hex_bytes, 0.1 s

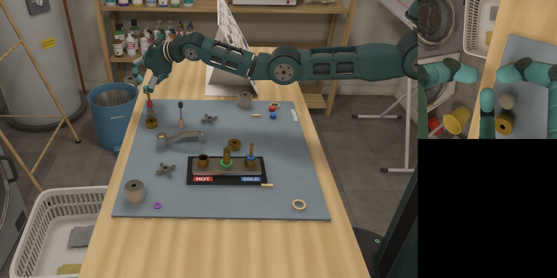R -206 592 1086, -48 86 18, 81 51 -30, 23, tips 0 -20 137, 18 10 136, -17 10 137. Base. Camera 680, 0 60 80, 100 -1 0

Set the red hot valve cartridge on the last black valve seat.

800800800800800800D79800800800800800800800800800800800800
